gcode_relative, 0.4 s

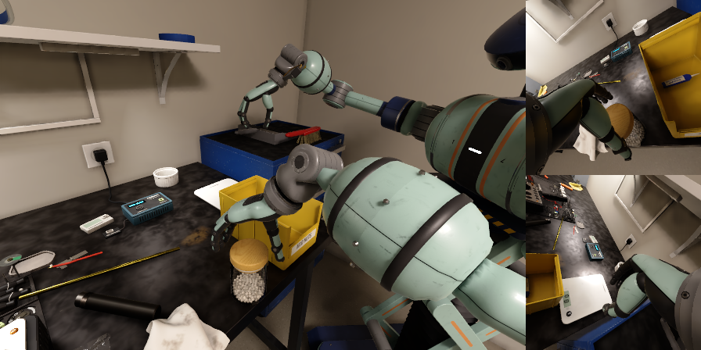R 599 -274 1114, 0 0 -100, 100 -1 0, 42, tips 15 19 124, 21 75 125, 4 75 125, -12 76 121. L 616 120 966, 0 0 -100, -91 41 0, 96, tips 15 12 123, 21 -106 124, 4 -106 125, -13 -107 122. Camera 618 484 1286, -5 -91 -42, -100 5 3

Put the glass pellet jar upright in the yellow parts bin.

T1 G91 G1 X0.0 Y0.0 Z0.0 A0.0 B0.0 C0.0 S41.5
T2 G91 G1 X0.2 Y0.1 Z-14.3
T2 M100 (thumb) 0.0 -3.0 1.0
T2 M100 (index) 0.0 3.0 1.0
T2 M100 (middle) 0.0 3.5 0.0
T2 M100 (ring) 0.0 3.5 0.0
